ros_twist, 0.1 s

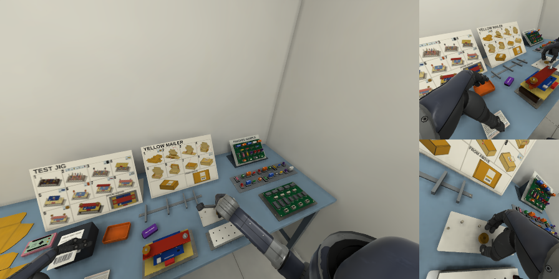R 488 -220 33, 0 0 -100, 94 -33 0, 36, tips 15 21 125, 24 72 125, 7 72 125, -10 40 66, -21 40 59. L 412 303 147, 0 -56 -83, -94 29 -19, 96, tips 15 12 123, 21 -106 124, 4 -106 125, -13 -107 122, -28 -104 102. Base. Camera 117 -31 714, 80 -30 -53, -35 -94 0

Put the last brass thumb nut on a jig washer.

right_twist: {linear: {x: 0.002, y: -0.006, z: -0.051}, angular: {x: 0.00, y: 0.00, z: 0.00}}
right_gripper: {position: 0.026}
right_thumb: {thumb_x: 0.000, thumb_y: 0.000, thumb_z: 0.000}
right_index: {index_x: 0.000, index_y: 0.000, index_z: 0.000}
right_middle: {middle_x: 0.000, middle_y: 0.000, middle_z: 0.000}
right_ring: {ring_x: 0.000, ring_y: 0.000, ring_z: 0.000}
right_little: {little_x: 0.000, little_y: 0.000, little_z: 0.000}
left_twist: {linear: {x: 0.000, y: 0.000, z: 0.000}, angular: {x: 0.00, y: 0.00, z: 0.00}}
left_gripper: {position: 0.096}
left_thumb: {thumb_x: 0.000, thumb_y: 0.000, thumb_z: 0.000}
left_index: {index_x: 0.000, index_y: 0.000, index_z: 0.000}
left_middle: {middle_x: 0.000, middle_y: 0.000, middle_z: 0.000}
left_ring: {ring_x: 0.000, ring_y: 0.000, ring_z: 0.000}
left_little: {little_x: 0.000, little_y: 0.000, little_z: 0.000}
cmd_vel: {linear: {x: 0.000, y: 0.000}, angular: {z: 0.00}}
